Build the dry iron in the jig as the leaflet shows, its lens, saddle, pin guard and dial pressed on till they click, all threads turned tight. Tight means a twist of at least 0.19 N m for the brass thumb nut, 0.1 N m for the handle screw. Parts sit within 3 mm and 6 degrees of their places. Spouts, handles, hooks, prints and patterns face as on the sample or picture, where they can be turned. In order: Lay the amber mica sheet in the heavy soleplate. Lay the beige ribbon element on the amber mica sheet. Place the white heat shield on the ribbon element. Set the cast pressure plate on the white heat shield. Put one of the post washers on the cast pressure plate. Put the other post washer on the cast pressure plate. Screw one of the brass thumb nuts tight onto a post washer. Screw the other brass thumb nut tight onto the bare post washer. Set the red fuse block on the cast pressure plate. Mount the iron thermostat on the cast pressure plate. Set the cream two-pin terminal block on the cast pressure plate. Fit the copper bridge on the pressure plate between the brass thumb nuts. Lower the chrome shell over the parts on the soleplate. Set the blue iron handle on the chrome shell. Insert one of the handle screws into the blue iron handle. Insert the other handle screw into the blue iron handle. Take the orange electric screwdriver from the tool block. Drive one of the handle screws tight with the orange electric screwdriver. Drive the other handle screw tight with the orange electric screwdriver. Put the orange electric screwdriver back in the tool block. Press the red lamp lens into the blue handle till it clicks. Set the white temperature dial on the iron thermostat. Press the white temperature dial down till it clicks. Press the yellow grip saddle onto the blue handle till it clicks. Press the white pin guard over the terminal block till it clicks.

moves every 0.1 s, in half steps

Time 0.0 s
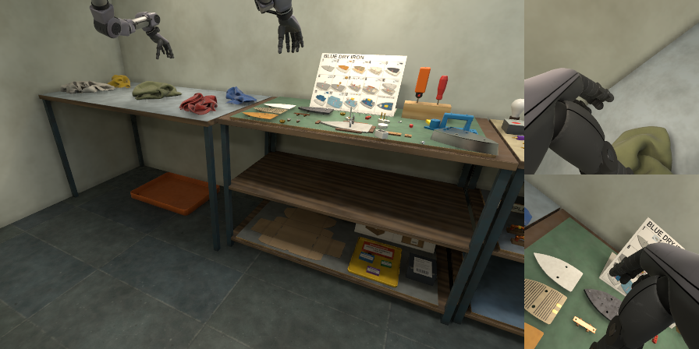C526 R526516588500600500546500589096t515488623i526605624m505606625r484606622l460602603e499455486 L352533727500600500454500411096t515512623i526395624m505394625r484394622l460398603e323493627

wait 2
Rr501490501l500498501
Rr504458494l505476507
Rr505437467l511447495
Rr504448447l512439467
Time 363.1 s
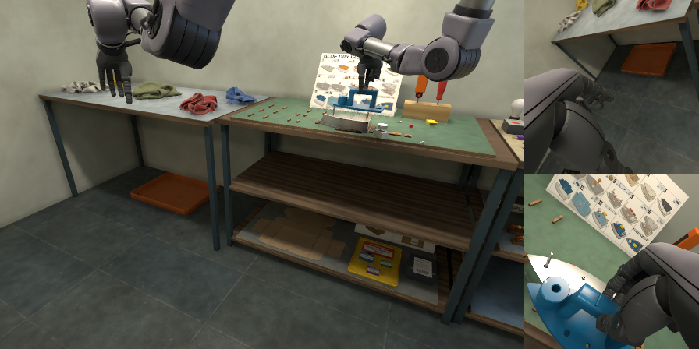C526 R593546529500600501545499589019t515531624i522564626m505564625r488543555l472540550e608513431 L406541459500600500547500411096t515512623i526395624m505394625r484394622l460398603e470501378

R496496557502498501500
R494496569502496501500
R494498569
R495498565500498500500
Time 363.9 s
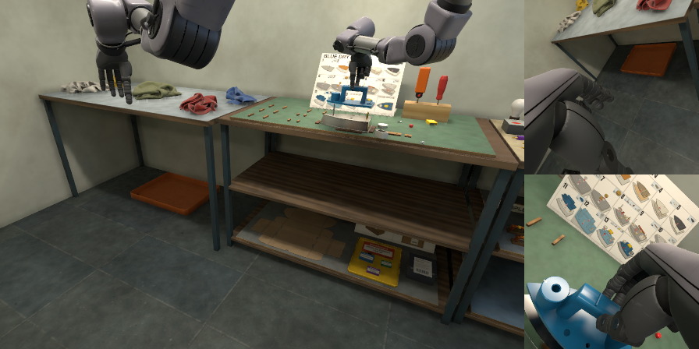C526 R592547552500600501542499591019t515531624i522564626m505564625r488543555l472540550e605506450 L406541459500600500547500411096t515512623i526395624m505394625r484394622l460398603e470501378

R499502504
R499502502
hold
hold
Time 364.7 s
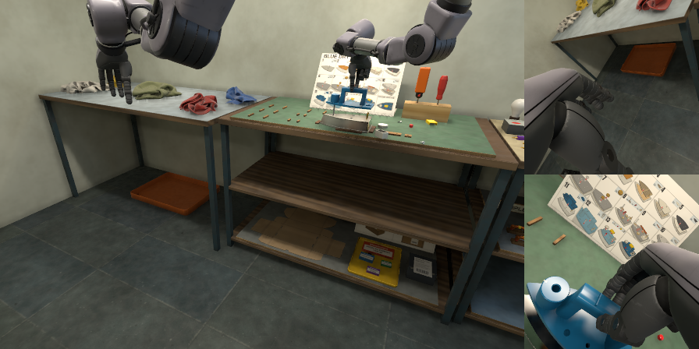C526 R592549552500600501542499591019t515531624i522564626m505564625r488543555l472540550e605506450 L406541459500600500547500411096t515512623i526395624m505394625r484394622l460398603e470501378

R500514500
R499514502
R500514500
R500514500
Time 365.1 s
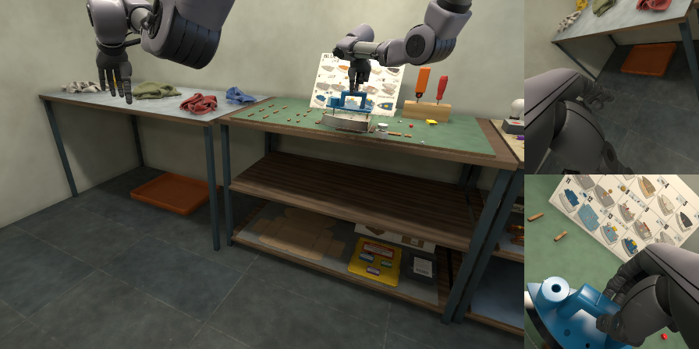C526 R592552552500600501542499591019t515531624i522564626m505564625r488543555l472540550e605506450 L406541459500600500547500411096t515512623i526395624m505394625r484394622l460398603e470501378

R500514500
R500512500
R499506502
R499502502
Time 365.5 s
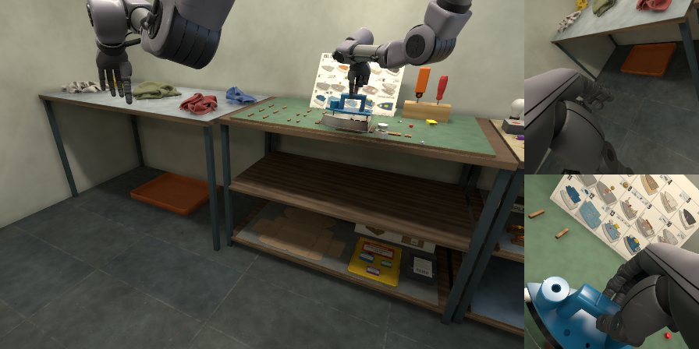C526 R592555552500600501542499591019t515531624i522564626m505564625r488543555l472540550e605506450 L406541459500600500547500411096t515512623i526395624m505394625r484394622l460398603e470501378

R499500502
R500500500
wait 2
R502510501
R502520501
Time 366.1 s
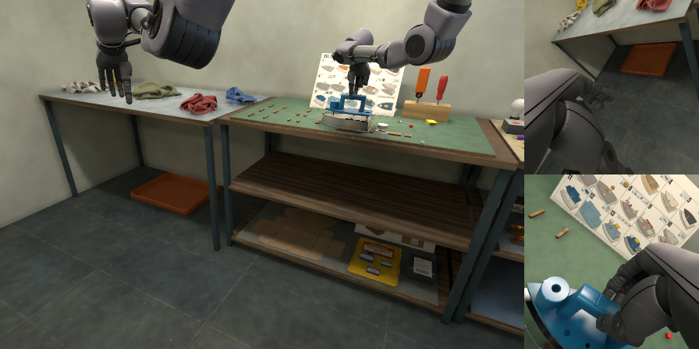C526 R592555552500600501542499591019t515531624i522564626m505564625r488543555l472540550e604506450 L406541459500600500547500411096t515512623i526395624m505394625r484394622l460398603e470501378

R500520500
R500512500
R499508502
R499506502
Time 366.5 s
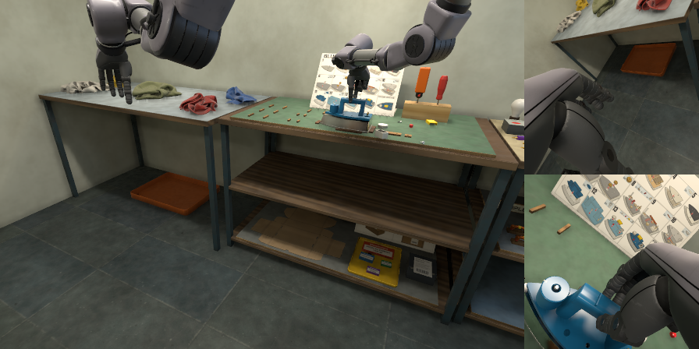C526 R592560552500600501542499591019t515531624i522564626m505564625r488543555l472540550e604506450 L406541459500600500547500411096t515512623i526395624m505394625r484394622l460398603e470501378

R500504500
R500504500
hold
R500502500
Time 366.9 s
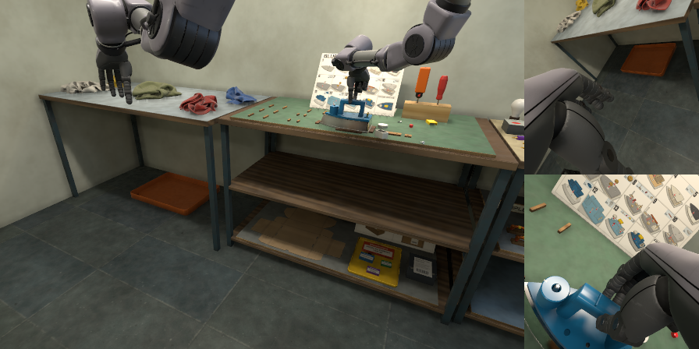C526 R592560552500600501542499591019t515531624i522564626m505564625r488543555l472540550e604506450 L406541459500600500547500411096t515512623i526395624m505394625r484394622l460398603e470501378

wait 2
Rt505535484i498479492m500483493
Rt502513496i499493498m500494498
Rt500499500i500501500m500501500
hold
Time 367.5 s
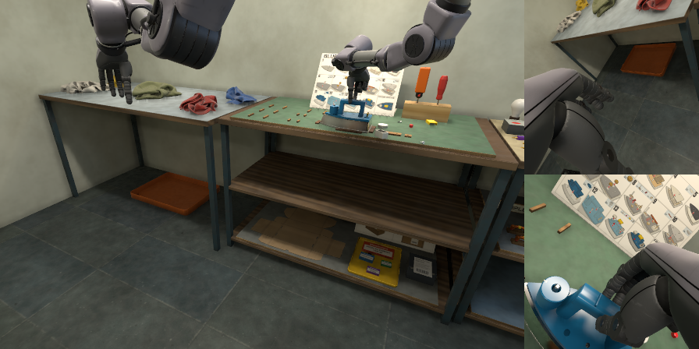C526 R592560552500600501542499591020t515529624i522565626m505564625r488543555l472540550e604506450 L406541459500600500547500411096t515512623i526395624m505394625r484394622l460398603e470501378

Ri500501500m500501500
Rt500500499
Rt500498500i500503500m500503500
Rt500495500i500504500m500505500r500499503l500499503
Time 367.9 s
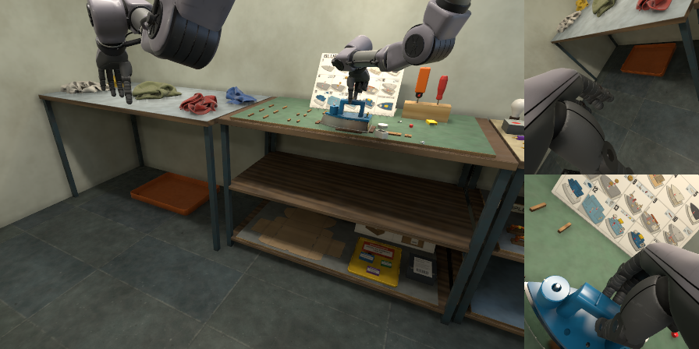C526 R592561552500600501542499591026t515527624i522568626m505568625r488543555l472540550e604506450 L406541459500600500547500411096t515512623i526395624m505394625r484394622l460398603e470501378

Rt500496500i500503499m500505500r500497506l500499504
Rt500498500i500500499m500502500r500497506l500499504
R499498502t500501500m500499500r500498506l500499505
R500486500i500499500m500497500r500500505l500499504
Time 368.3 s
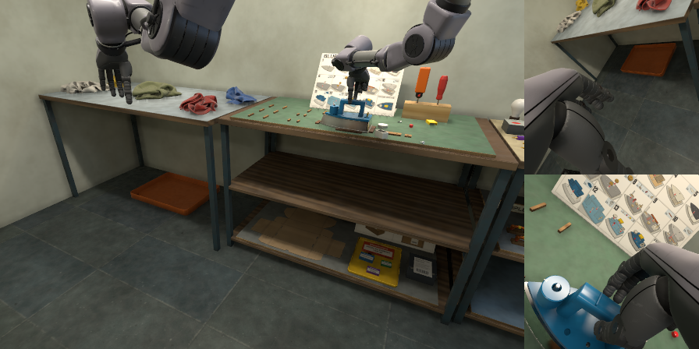C526 R592560552500600501542499591030t515524624i522569625m505570625r489540563l473539556e604506450 L406541459500600500547500411096t515512623i526395624m505394625r484394622l460398603e470501378

R500472500r500500504l500499504
R502462501
R499458502
R499468502
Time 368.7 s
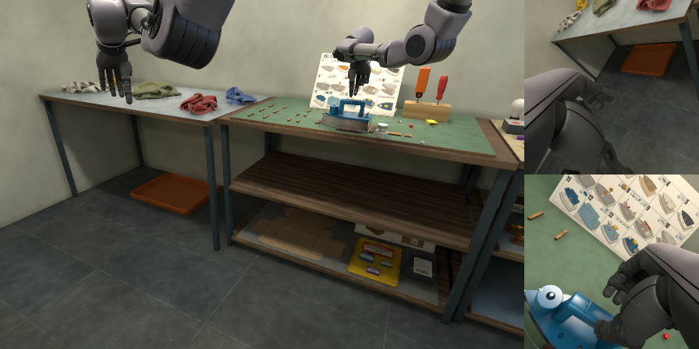C526 R592554552500600501542499591028t515525624i522569625m505568625r489540566l473538559e605506450 L406541459500600500547500411096t515512623i526395624m505394625r484394622l460398603e470501378

R500482500
R501490498
R500494500
hold
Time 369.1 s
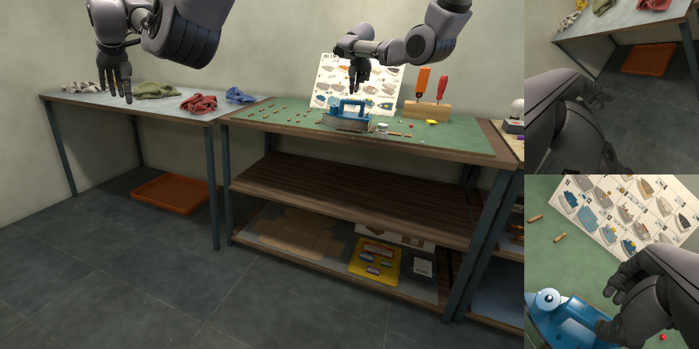C526 R592551552500600501542499591028t515525624i522569625m505568625r489540566l473538559e605506450 L406541459500600500547500411096t515512623i526395624m505394625r484394622l460398603e470501378

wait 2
Rt500499501i500502501
Rt500491502i501510503m500491494
Rt500478502i502523502m500481478
Rt500469499i503530499m500476460
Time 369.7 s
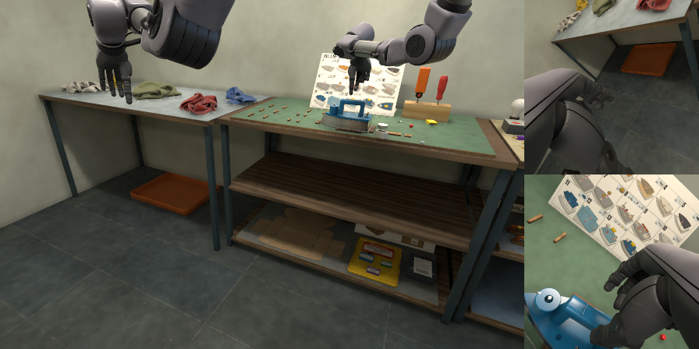C526 R592551552500600501542499591043t515511627i524585628m505553611r489540566l473538559e605506450 L406541459500600500547500411096t515512623i526395624m505394625r484394622l460398603e470501378

Rt500472497i502525497m500485459
Rm500495473
Rt500492498
Rm500500496
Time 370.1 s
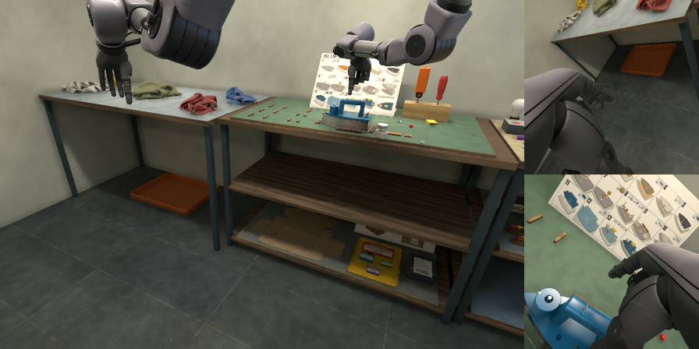C526 R592551552500600501542499591070t515488623i526603625m505543576r489540566l473538559e605506450 L406541459500600500547500411096t515512623i526395624m505394625r484394622l460398603e470501378

Rm500500498
B502501497
B508503490
B518506478
B528510466
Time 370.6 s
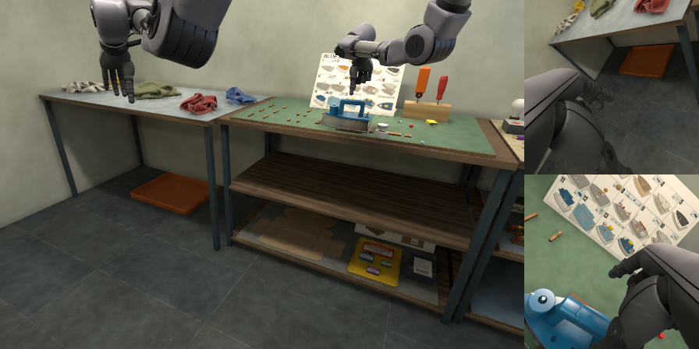C526 R595551553500600501544499590070t515488623i526603625m505543575r489540566l473538559e604506452 L406542465500600500544500410096t515512623i526395624m505394625r484394622l460398603e468501383

B538513454
B547515444
B553517437
B559518429
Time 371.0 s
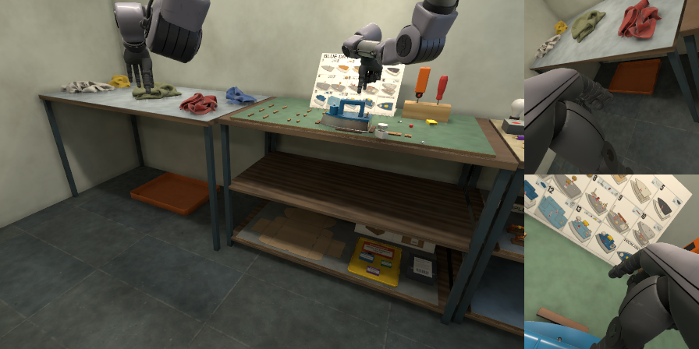C526 R608551561500600501558499582070t515488623i526603625m505543575r489540566l473538559e602506459 L408542504500600500529500404096t515512623i526395624m505394625r484394622l460398603e456501413

B562519425
B567520420
B567520420
B568520419
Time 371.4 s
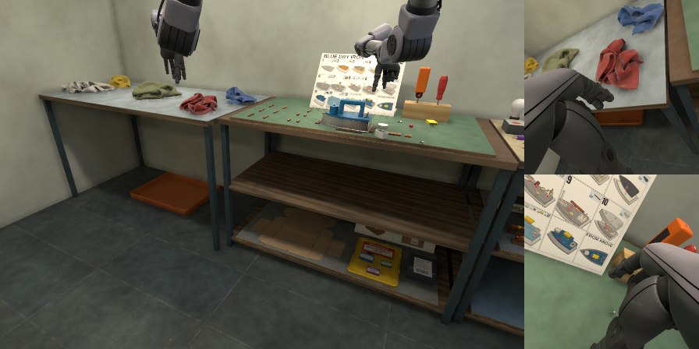C526 R629551569500600501575499566070t515488623i526603625m505543575r489540566l473538559e601506471 L422541559500600500507500400096t515512623i526395624m505394625r484394622l460398603e448501458

B564519422
B561518427
B557517431
B550515440
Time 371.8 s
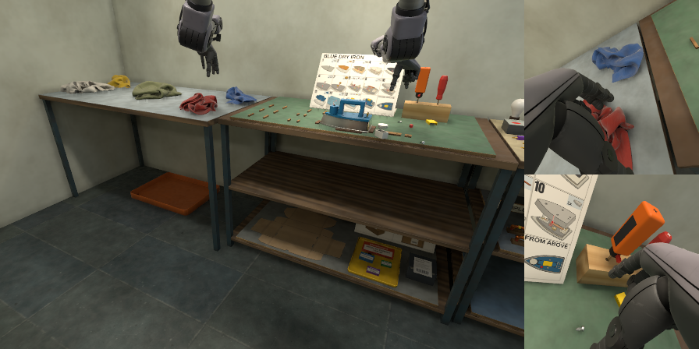C526 R649551571500600501586499551070t515488623i526603625m505543574r489540566l473538559e602506482 L443541602500600500487500401096t515512623i526395624m505394625r484394622l460398603e450501503

B543514448
B535512458
B525509469
B516505480
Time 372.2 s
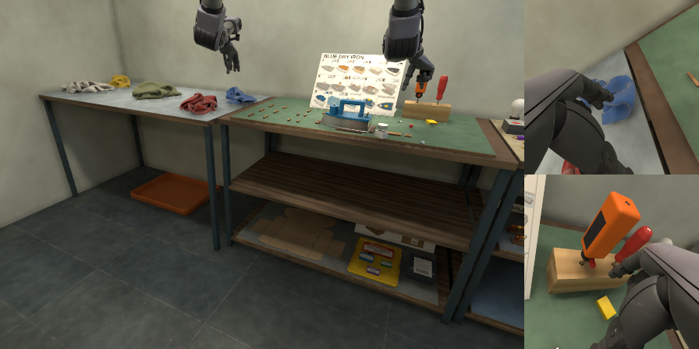C526 R665551571500600501593499537070t515488623i526603625m505543575r489540566l473538559e604506488 L466541632500600500473500404096t515512623i526395624m505394625r484394622l460398603e456501528

hold
hold
hold
hold
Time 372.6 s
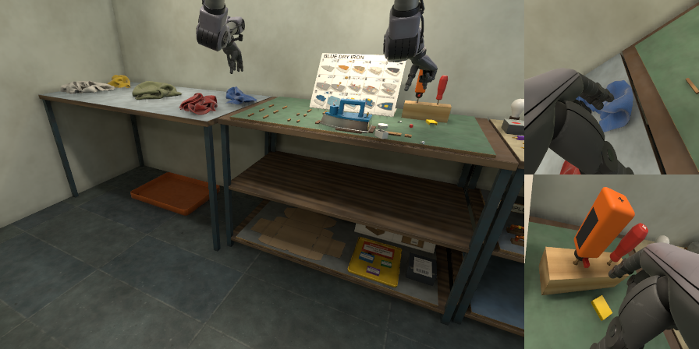C526 R666551570500600501593499536070t515488623i526603625m505543574r489540566l473538559e604506489 L468541634500600500471500404096t515512623i526395624m505394625r484394622l460398603e457501531

hold
hold
hold
hold
hold
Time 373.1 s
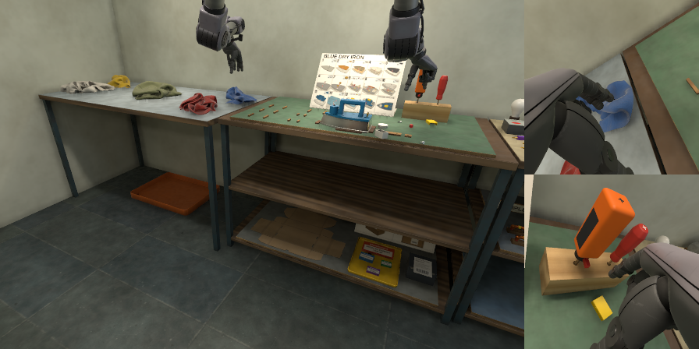C526 R666551570501600501593499536070t515488623i526603625m505543574r489540566l473538559e604506489 L468541634500600500471500404096t515512623i526395624m505394625r484394622l460398603e457501531

hold
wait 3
R486500492503496503500t500508501i500497500
R472506483506490508500t500511501i499494500
R464532479512480516500t500513501i499491500
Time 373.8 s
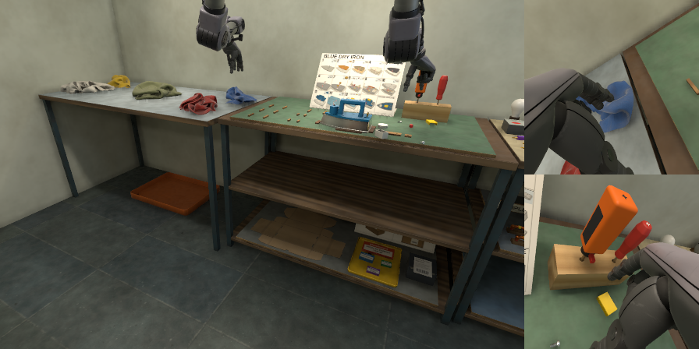C526 R662552568497600504591501540059t515496624i525597627m505543574r489540566l473538559e603508485 L468541634500600500471500404096t515512623i526395624m505394625r484394622l460398603e457501531

R470562481518474524500t500511497i499493499
R482586484522466531500t500511492i499493497
R493594490525464535500t500511487i499492493
R500588494525466530500t500510487i499490489
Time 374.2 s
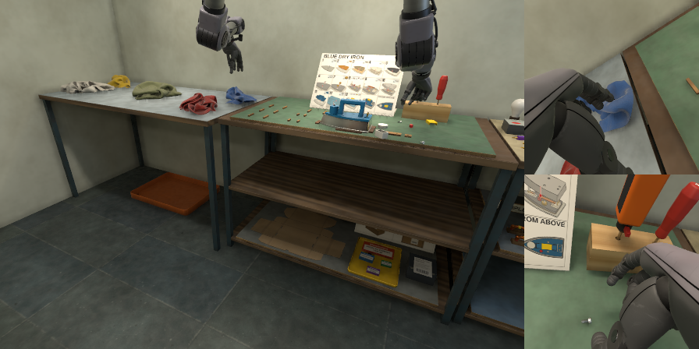C526 R657569566473595516577512562038t515512615i524585621m505543574r489540566l473538559e608510474 L468541634500600500471500404096t515512623i526395624m505394625r484394622l460398603e457501531

R502578494520472525500t500510491i499490486
R501562496515480519500t500510496i499491490
R501550498511486514500t500510499i499491495
R502530499507492506500t500510500i499490499
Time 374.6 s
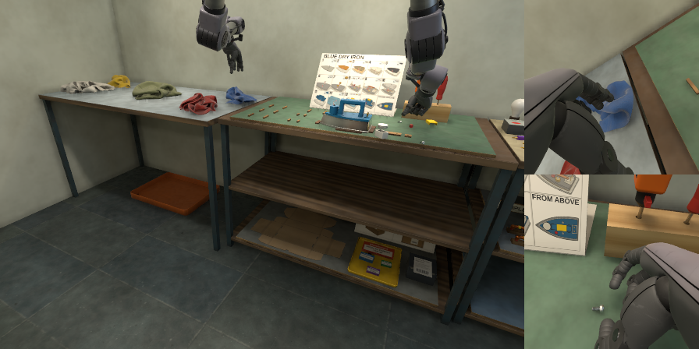C526 R657581566460589520567514573022t515522608i523574610m505543574r489540566l473538559e615507476 L468541634500600500471500404096t515512623i526395624m505394625r484394622l460398603e457501531

R500518500503496503500t500508500i499489500
R500508500t500499499i500498499
R500504500t501507497i499492496m500500497r500500498l500500499
Rt500495500i500498500m500500499r500500501l500500501
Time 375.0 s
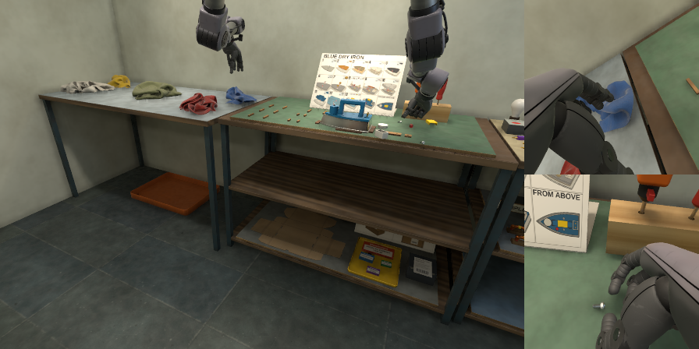C526 R657583566458589520565514574009t516530607i522564607m505544573r489540565l473538559e616506477 L468541634500600500471500404096t515512623i526395624m505394625r484394622l460398603e457501531

R500502500t500499501i500497502m500500501r500500501
Rt500500501i500500502m500500502r500500501l500500501
Rm500500501
R500502500t501505498i500494497m500500499r500500499l500500499
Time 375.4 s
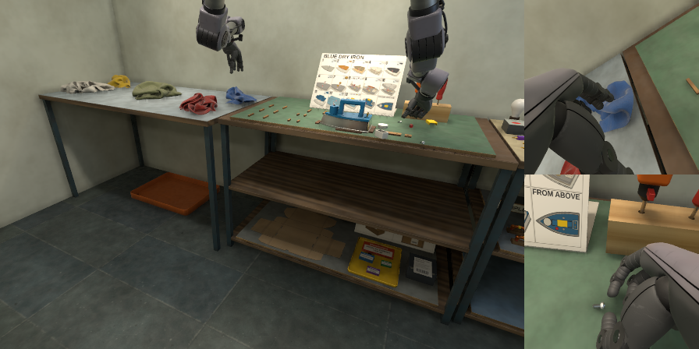C526 R657583566458589520566514574009t516529608i522563609m505543574r489540566l473538560e616506477 L468541634500600500471500404096t515512623i526395624m505394625r484394622l460398603e457501531

R495508509501502502500t500501500i500499500m500500499
R493516517t500503499i500497499
R494520519500502500500t499499501i500503502m500500501
R496520513500502500500r500500501
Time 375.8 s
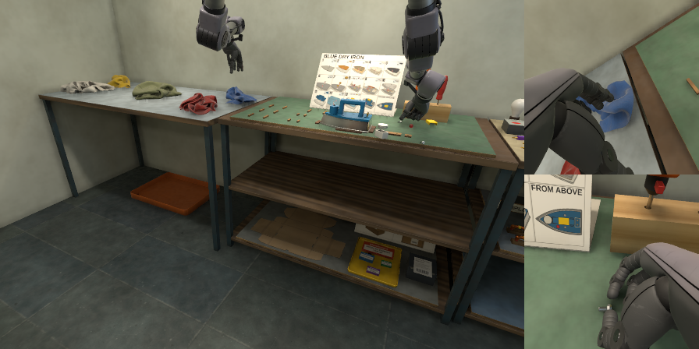C526 R656587569458588521566514573006t516531608i522561609m505543574r489540566l473538559e615505482 L468541634500600500471500404096t515512623i526395624m505394625r484394622l460398603e457501531

R498516506
R500514500i500501500
R500510500
R500508500
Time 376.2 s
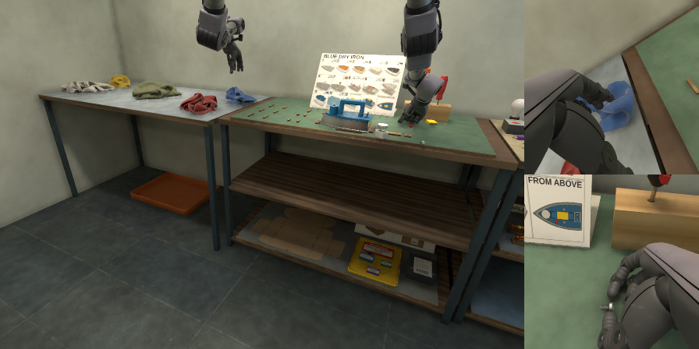C526 R656589569457588522567514573008t515530608i522562610m505543575r489540566l473538559e615504485 L468541634500600500471500404096t515512623i526395624m505394625r484394622l460398603e457501531

hold
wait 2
Rt500504500i499497500
Rt500506500i499495500
hold
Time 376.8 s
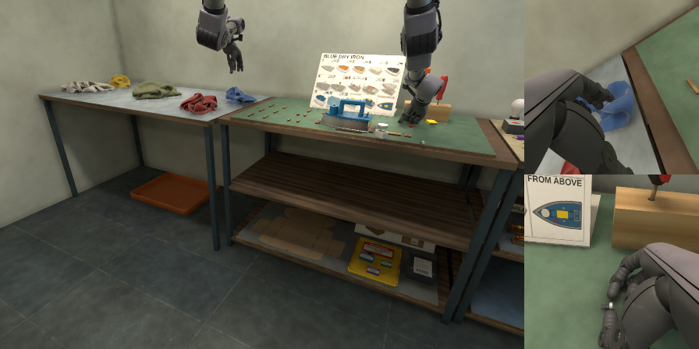C526 R656590569458588522567514573006t515532608i522561610m505543575r489540566l473538559e616503486 L468541634500600500471500404096t515512623i526395624m505394625r484394622l460398603e457501531

Ri499495500
Rt500502500i499495500
Rt500499500i500497500
Rt501500499i500499499m500500499r500500499
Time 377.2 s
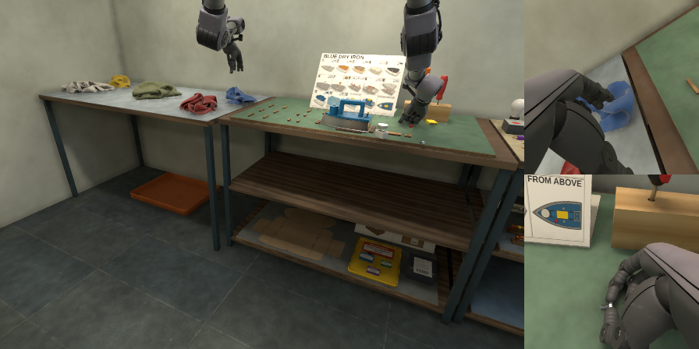C526 R656589569458588522567514573000t515535609i522555610m505543575r489540566l473538559e616503486 L468541634500600500471500404096t515512623i526395624m505394625r484394622l460398603e457501531

Rt501503498i500498498m500500497r500500497l500500498
R500498500i500498498
R500492500t501505498i500496498m500500497r500500497l500500497
R500488500m500500497r500500497
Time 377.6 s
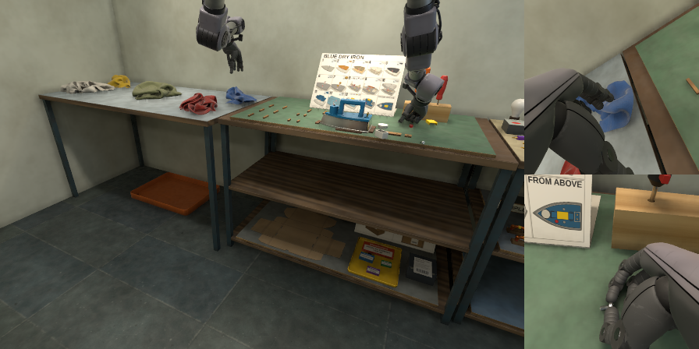C526 R656589569458588522567514573000t516536608i522555609m505544572r489540563l473538557e615504485 L468541634500600500471500404096t515512623i526395624m505394625r484394622l460398603e457501531

R500486500m500500497r500500497l500500498
R500484500t500503499m500500497r500500497l500500498
R500480500t500501500i500498499m500500497r500501498l500501498
R500480500
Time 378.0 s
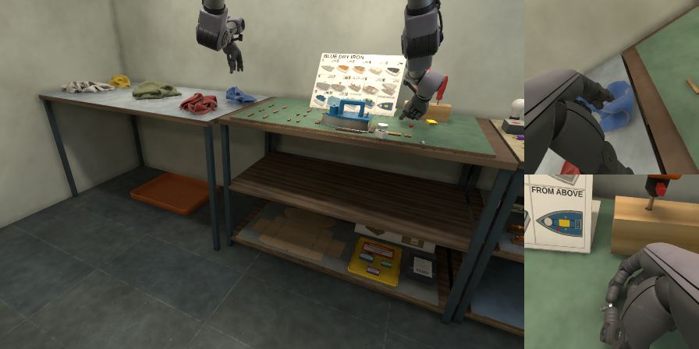C526 R656585569458588522567514573000t515536608i522555609m505544568r489540560l473538554e615505482 L468541634500600500471500404096t515512623i526395624m505394625r484394622l460398603e457501531

R500486500l500501500
R500492500t501502499i500497499m500500501r500500501
R500496500
hold
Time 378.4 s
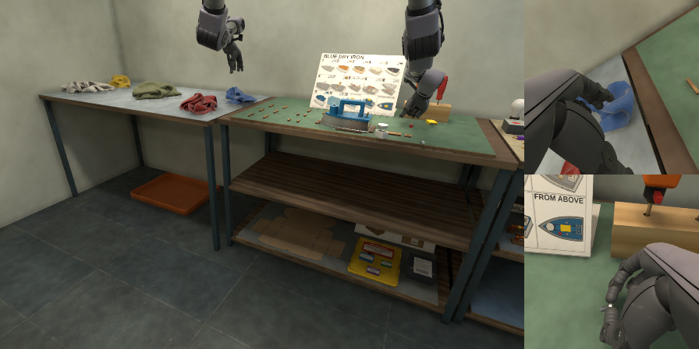C526 R656583569458588522567514573000t515536608i522555610m505544567r488541560l473539554e615506481 L468541634500600500471500404096t515512623i526395624m505394625r484394622l460398603e457501531

hold
R490482497502494492500
R479460492506486485500
R463436485511472476500
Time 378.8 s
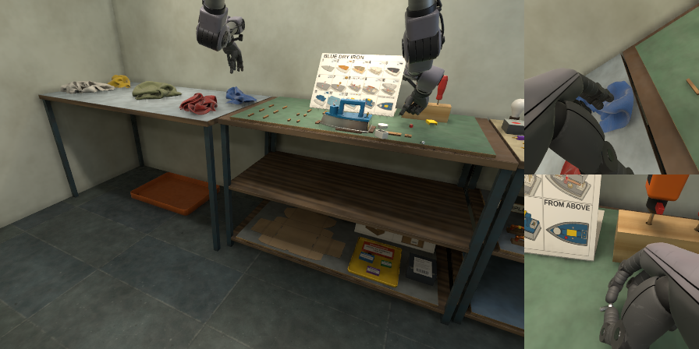C526 R654579569461590522564509576000t515536608i522555610m505544568r488541560l473539554e613508476 L468541634500600500471500404096t515512623i526395624m505394625r484394622l460398603e457501531

R454418480516460467500
R446408478520452460500
R442412477523448457500t500503499i500497498
R435426473524446455500t500504499i500496498m500500499r500501499
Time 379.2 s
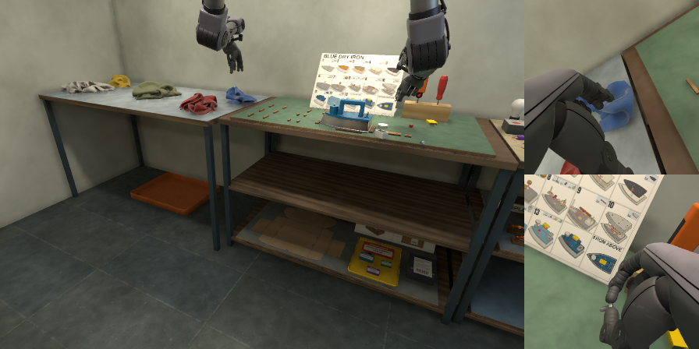C526 R644562564481595524535484592000t515536608i522555610m505544568r488541560l473539554e609512458 L468541634500600500471500404096t515512623i526395624m505394625r484394622l460398603e457501531

R427442470524446455500m500500498l500500499
R418458466524446453500m500501498r500501498
R415476463524446455500i500495497m500501498l500500498
R411490461522444452500r500500498
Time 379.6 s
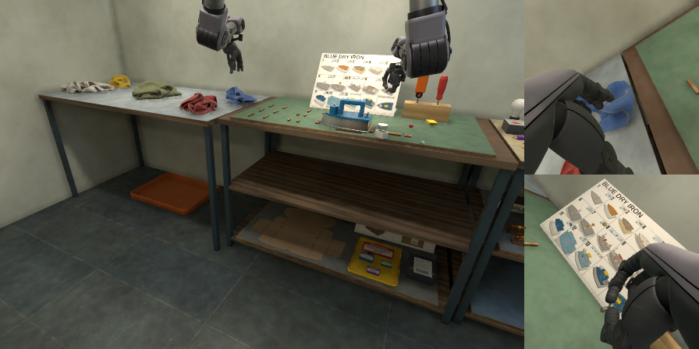C526 R628552558502593536490464593000t515536608i522555610m505544566r488542559l473539553e601513444 L468541634500600500471500404096t515512623i526395624m505394625r484394622l460398603e457501531

R411498461522444452500m500500499
R405502460524444453500
R402504457524444455500
R399504454522446454500
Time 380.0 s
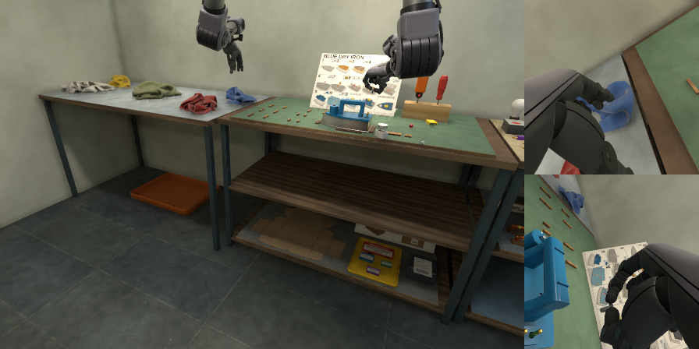C526 R610551550516583554443463573000t515536608i522555610m505544565r488542557l473539552e589513433 L468541634500600500471500404096t515512623i526395624m505394625r484394622l460398603e457501531

R403508455521450456500
R413524462519456464500
R432540470515464471500
R461550484509478484500
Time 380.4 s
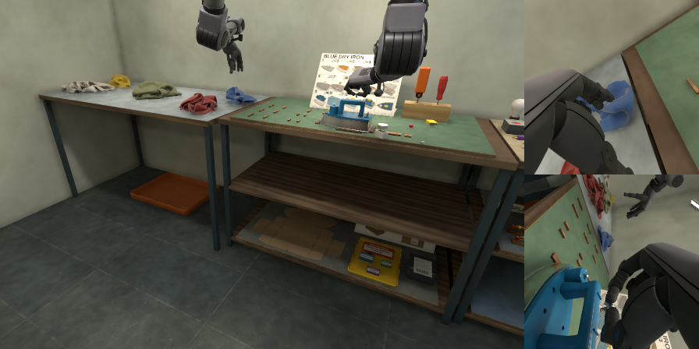C526 R592555543518570569415475547000t515536608i522555610m505544565r488542557l473539552e576510427 L468541634500600500471500404096t515512623i526395624m505394625r484394622l460398603e457501531

R485552494
R498540499t501503499i500496498
R500524500t501502499i500497498m500500501r500500501l500500501
R498512499m500500502r500500502l500500502
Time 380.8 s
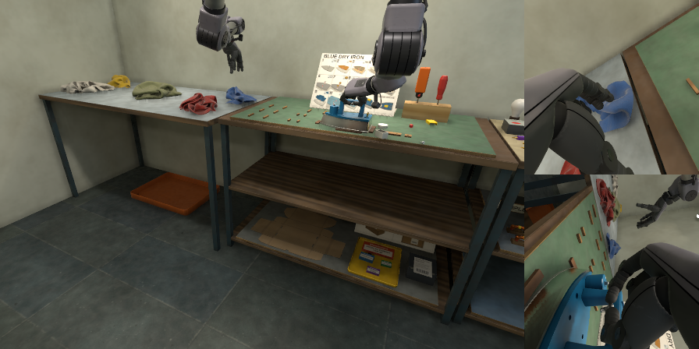C526 R590563542517568571413477543000t515536608i522555610m505544565r488542557l473539552e577511427 L468541634500600500471500404096t515512623i526395624m505394625r484394622l460398603e457501531

R500506500
Rm500499502r500499502
hold
hold
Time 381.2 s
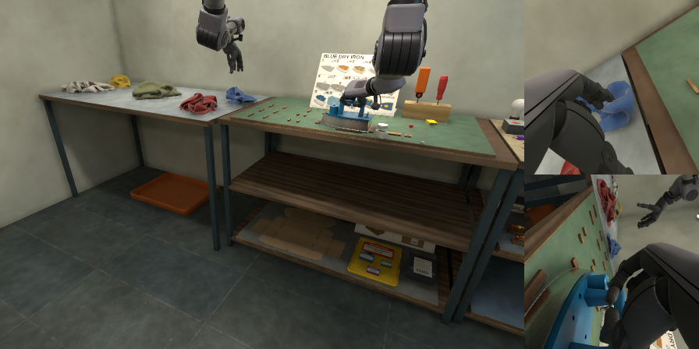C526 R590564542517569571413477543000t515536608i522555610m505543567r488541560l473539554e577511428 L468541634500600500471500404096t515512623i526395624m505394625r484394622l460398603e457501531

R504514507
R507530512
R508536515499502502500
R507532512
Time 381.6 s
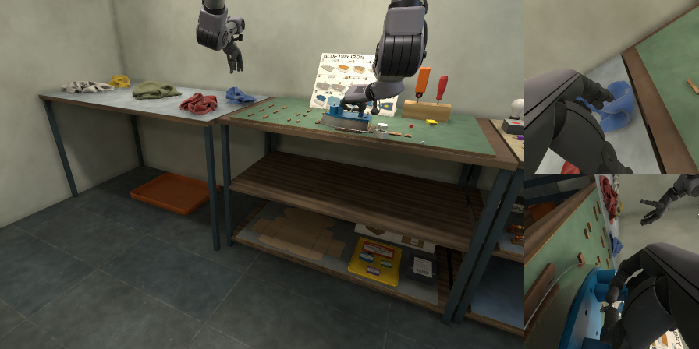C526 R591570545517569571413476544000t515536608i522555610m505543568r488541560l473539554e579512431 L468541634500600500471500404096t515512623i526395624m505394625r484394622l460398603e457501531

R504522507
R501514502
R500506500
R500504500
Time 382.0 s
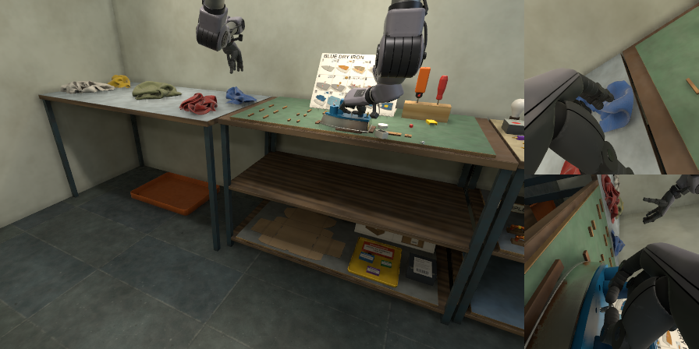C526 R592573545517569571414476544000t515536608i522555610m505543568r488541560l473539554e580513432 L468541634500600500471500404096t515512623i526395624m505394625r484394622l460398603e457501531

hold
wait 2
R499502496
R500504494502500501500
hold
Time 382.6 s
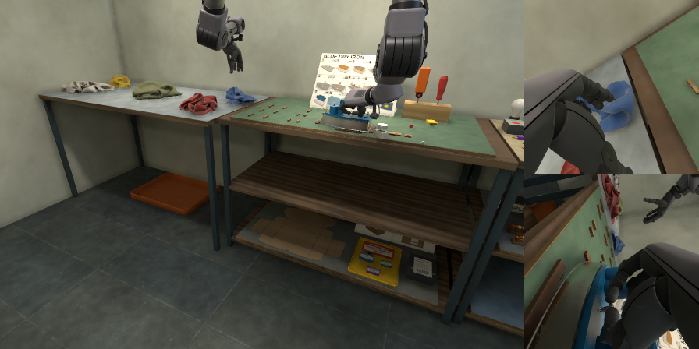C526 R592573545517568571413476544000t515536608i522555610m505543568r488541560l473539554e580512432 L468541634500600500471500404096t515512623i526395624m505394625r484394622l460398603e457501531

R500502500
R500502506
hold
R499502504
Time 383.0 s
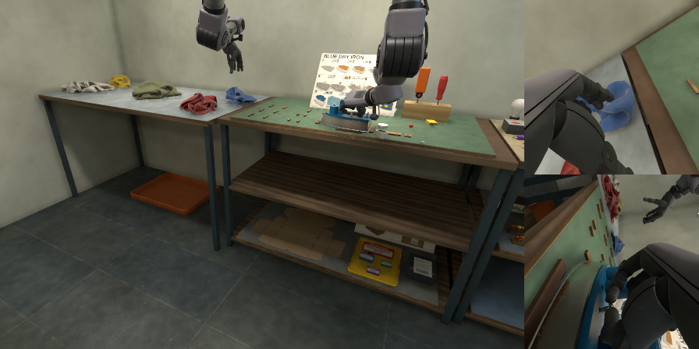C526 R592574545517568571414475544000t515536608i522555610m505543568r488541560l473539554e580513433 L468541634500600500471500404096t515512623i526395624m505394625r484394622l460398603e457501531

R500504500
R500506500
R501504498
hold
